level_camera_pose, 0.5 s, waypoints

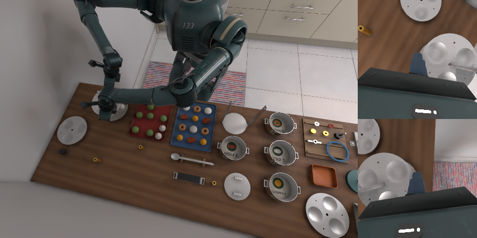R -422 722 495, -49 87 0, -3 -1 100, 0. L -412 718 313, -50 86 -4, -5 2 100, 0. Base. Camera 833, -5 93 37, 100 6 0
R394680374451587500497499600000 L397679328450586496495502600000 B500500500

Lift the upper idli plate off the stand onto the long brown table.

R395666372451587497496501600000 L397666331450586498496500600000
